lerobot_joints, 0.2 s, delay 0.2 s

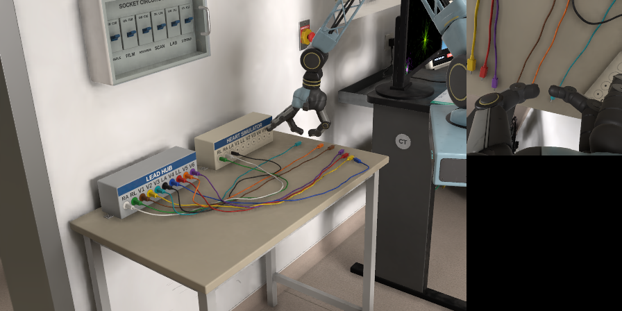R joints 62 45 29 112 -43 26 -1, 564 -399 75, 12 -5 -99, 99 -4 12, 15, tips 0 -20 158, 30 125 157, 0 18 160, -30 124 157. Torso joints 571. Base. Camera 259 1490 799, 27 -88 -38, -96 -27 -6
{"j1.pos": 62.3, "j2.pos": 45.0, "j3.pos": 29.0, "j4.pos": 111.9, "j5.pos": -42.9, "j6.pos": 25.9, "j7.pos": -0.8, "grip.pos": 10, "thumb_x.pos": 0.0, "thumb_y.pos": -20.3, "thumb_z.pos": 157.9, "index_x.pos": 30.3, "index_y.pos": 124.7, "index_z.pos": 157.0, "middle_x.pos": 0.0, "middle_y.pos": 18.0, "middle_z.pos": 160.3, "ring_x.pos": -30.3, "ring_y.pos": 124.3, "ring_z.pos": 157.4, "t1.pos": 570.7, "forward.pos": 0.0, "left.pos": 0.0, "turn_left.pos": 0.0}

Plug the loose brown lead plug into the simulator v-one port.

{"j1.pos": 60.3, "j2.pos": 42.8, "j3.pos": 20.4, "j4.pos": 112.7, "j5.pos": -37.6, "j6.pos": 26.3, "j7.pos": 13.1, "grip.pos": 10, "thumb_x.pos": 0.0, "thumb_y.pos": -20.2, "thumb_z.pos": 157.9, "index_x.pos": 30.3, "index_y.pos": 124.6, "index_z.pos": 157.1, "middle_x.pos": 0.0, "middle_y.pos": 17.9, "middle_z.pos": 160.5, "ring_x.pos": -30.3, "ring_y.pos": 123.8, "ring_z.pos": 157.9, "t1.pos": 570.7, "forward.pos": -0.1, "left.pos": 0.0, "turn_left.pos": 0.0}
